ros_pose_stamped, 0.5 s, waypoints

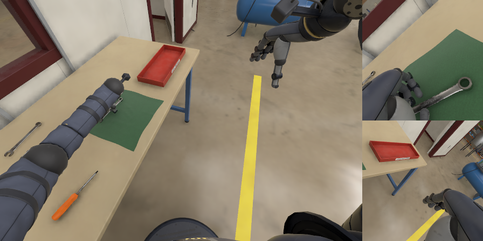R 458 -291 332, 0 0 -100, 100 0 0, 96, tips 15 -12 123, 21 106 124, 4 106 125, -13 107 122, -28 104 102. L 690 249 2, 2 4 -100, -51 -86 -4, 11, tips 17 -29 107, 18 -65 108, 6 -44 74, -10 -41 64, -22 -40 58. Base. Camera 124 -12 587, 61 -10 -79, -16 -99 0
right_pose: {position: {x: 0.4584, y: -0.2905, z: 0.3320}, orientation: {x: -0.708, y: -0.707, z: 0.000, w: 0.000}}
right_gripper: {position: 0.0960}
right_thumb: {thumb_x: 0.0149, thumb_y: -0.0120, thumb_z: 0.1231}
right_index: {index_x: 0.0211, index_y: 0.1056, index_z: 0.1242}
right_middle: {middle_x: 0.0039, middle_y: 0.1063, middle_z: 0.1253}
right_ring: {ring_x: -0.0125, ring_y: 0.1067, ring_z: 0.1216}
right_little: {little_x: -0.0282, little_y: 0.1044, little_z: 0.1022}
left_pose: {position: {x: 0.6903, y: 0.2492, z: 0.0022}, orientation: {x: -0.964, y: 0.266, z: -0.005, w: 0.020}}
left_gripper: {position: 0.0106}
left_thumb: {thumb_x: 0.0174, thumb_y: -0.0288, thumb_z: 0.1067}
left_index: {index_x: 0.0178, index_y: -0.0654, index_z: 0.1075}
left_middle: {middle_x: 0.0065, middle_y: -0.0436, middle_z: 0.0737}
left_ring: {ring_x: -0.0102, ring_y: -0.0408, ring_z: 0.0644}
left_little: {little_x: -0.0218, little_y: -0.0396, little_z: 0.0577}
base: {forward: 0.0000, left: 0.0000, turn_left: 0.000}

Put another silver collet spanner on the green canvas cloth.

right_pose: {position: {x: 0.4583, y: -0.2905, z: 0.3321}, orientation: {x: -0.707, y: -0.707, z: 0.000, w: 0.000}}
left_pose: {position: {x: 0.6890, y: 0.2523, z: 0.0342}, orientation: {x: -0.964, y: 0.266, z: -0.005, w: 0.020}}
left_gripper: {position: 0.0104}
left_thumb: {thumb_x: 0.0174, thumb_y: -0.0289, thumb_z: 0.1075}
left_index: {index_x: 0.0180, index_y: -0.0655, index_z: 0.1084}
left_middle: {middle_x: 0.0065, middle_y: -0.0437, middle_z: 0.0739}
left_ring: {ring_x: -0.0102, ring_y: -0.0406, ring_z: 0.0653}
left_little: {little_x: -0.0214, little_y: -0.0387, little_z: 0.0596}
base: {forward: 0.0000, left: 0.0000, turn_left: -0.001}
